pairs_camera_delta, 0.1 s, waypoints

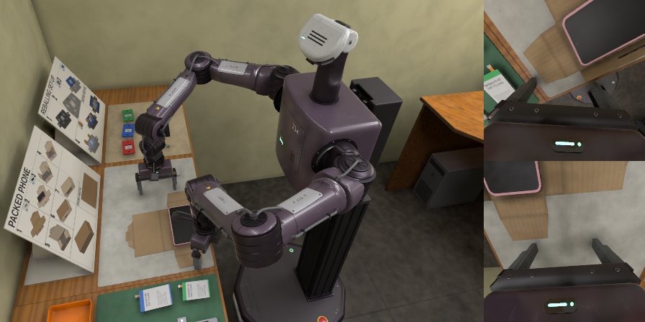R -308 102 1334, -6 74 67, -96 14 -24, 110. L -114 284 1149, -5 74 67, 33 -63 71, 110. Base. Camera 1006, 5 -74 -67

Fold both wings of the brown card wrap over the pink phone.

R: position x=+5 y=+10 z=-3 rotation rx=+0.0 ry=-0.3 rz=-0.2 | L: position x=-5 y=-1 z=+10 rotation rx=+0.4 ry=-0.7 rz=-0.2 | base forward=+0 left=+0 turn_left=+0.0
